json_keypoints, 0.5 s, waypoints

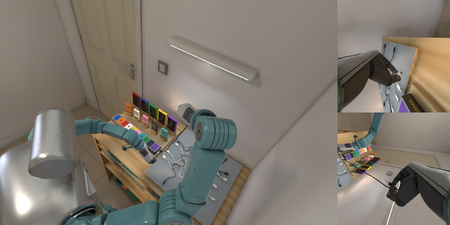R 513 -227 1425, 75 16 -64, -20 98 0, 0, tips 19 36 106, 19 53 108, 7 46 62. L 505 -24 863, 53 -5 -85, 9 100 -1, 0, tips 16 -36 124, 17 -56 125, 6 -45 63. Base. Camera 161 -456 1843, 49 50 -71, 77 -63 9
{"right": {"points": [422.7, -245.6, 1501.9, 515.1, -236.7, 1425.3, 511.1, -217.1, 1425.3], "thumb": [18.8, 36.2, 106.0], "index": [18.9, 53.4, 107.6], "middle": [6.5, 45.7, 62.1]}, "left": {"points": [442.0, -17.9, 964.2, 506.3, -14.2, 862.4, 504.6, -34.1, 862.6], "thumb": [15.8, -35.8, 124.1], "index": [16.9, -55.9, 125.4], "middle": [6.3, -44.9, 62.6]}, "base": [0.0, 0.0, 0.000]}

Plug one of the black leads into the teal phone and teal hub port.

{"right": {"points": [418.2, -248.6, 1547.3, 518.5, -238.5, 1481.4, 514.3, -218.5, 1481.2], "thumb": [19.6, 45.1, 102.0], "index": [21.9, 42.3, 98.7], "middle": [6.6, 45.7, 62.2]}, "left": {"points": [436.5, -12.9, 966.1, 500.7, -8.9, 864.3, 499.0, -29.1, 864.4], "thumb": [21.1, -66.6, 109.9], "index": [21.9, -25.8, 108.7], "middle": [6.3, -44.9, 62.4]}, "base": [0.0, 0.1, 0.000]}
